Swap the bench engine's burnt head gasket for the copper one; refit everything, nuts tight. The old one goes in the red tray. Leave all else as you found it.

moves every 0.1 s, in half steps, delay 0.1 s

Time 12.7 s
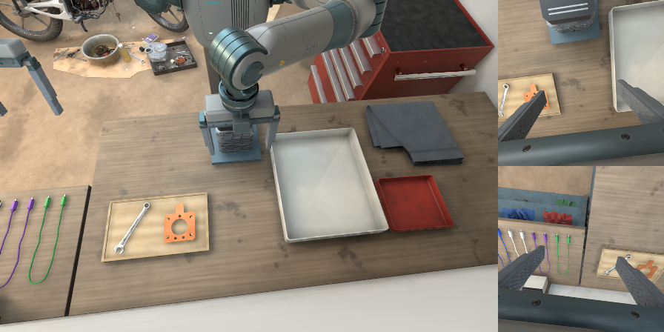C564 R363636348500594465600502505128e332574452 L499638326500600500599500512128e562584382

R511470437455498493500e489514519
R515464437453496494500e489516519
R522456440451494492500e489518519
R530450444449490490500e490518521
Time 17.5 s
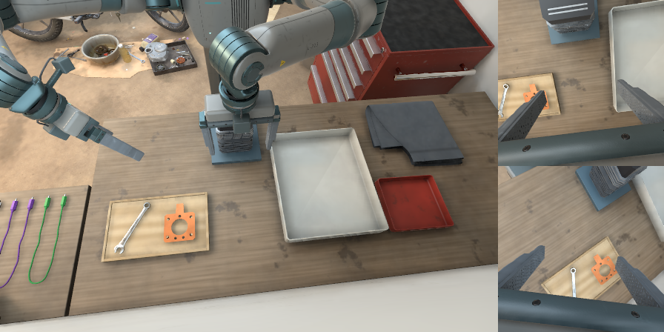C564 R424643330535593509579477443128e354590394 L499638326500600500599500512128e562583382

R454472481488484533500e531458492
R459472485490486529500e528462494
R465472489492488525500
R469474490492490523500
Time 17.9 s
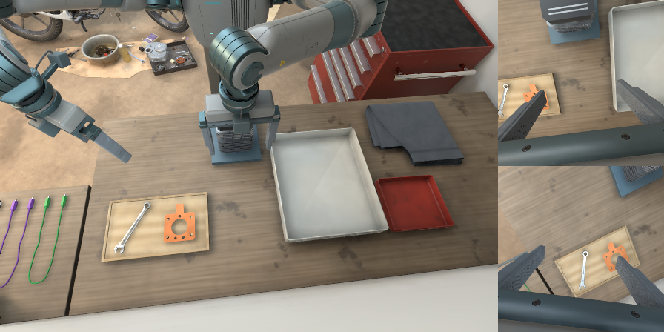C564 R415639326513599504588490454128e358583393 L499638326500600500599500512128e562583382

R475478492493494519500
R482482495495496514500
R490488497
R494494500498498504500
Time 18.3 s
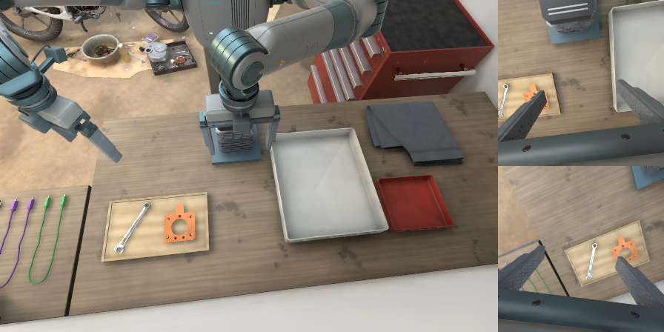C564 R411636324503600501591498458128e361579393 L499638326500600500599500512128e562583382

hold
hold
hold
hold
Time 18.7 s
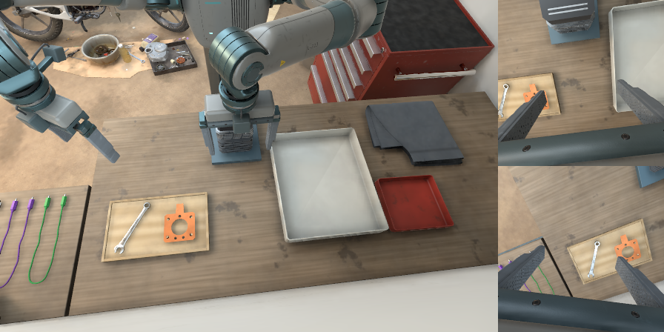C564 R410635324500600500591500459128e361579393 L499638326500600500599500512128e562583382

hold
R504496504
R504494506
hold
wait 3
